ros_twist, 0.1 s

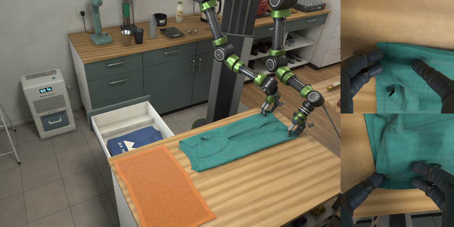R 310 280 820, 2 -3 -100, 65 -76 4, 39, tips 0 -29 146, 12 27 147, -12 27 147. L 476 419 821, 0 -1 -100, 65 -76 1, 38, tips 0 28 145, 12 -27 147, -12 -27 147. Base. Camera 1818 -25 1901, -77 -17 -62, -23 97 2

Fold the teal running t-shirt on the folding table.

right_twist: {linear: {x: 0.000, y: 0.000, z: 0.000}, angular: {x: 0.00, y: 0.00, z: 0.00}}
right_gripper: {position: 0.039}
right_thumb: {thumb_x: 0.000, thumb_y: 0.000, thumb_z: 0.000}
right_index: {index_x: 0.000, index_y: 0.000, index_z: 0.000}
right_middle: {middle_x: 0.000, middle_y: 0.000, middle_z: 0.000}
left_twist: {linear: {x: 0.000, y: 0.000, z: 0.000}, angular: {x: 0.00, y: 0.00, z: 0.00}}
left_gripper: {position: 0.038}
left_thumb: {thumb_x: 0.000, thumb_y: 0.000, thumb_z: 0.000}
left_index: {index_x: 0.000, index_y: 0.000, index_z: 0.000}
left_middle: {middle_x: 0.000, middle_y: 0.000, middle_z: 0.000}
cmd_vel: {linear: {x: 0.000, y: 0.000}, angular: {z: 0.00}}
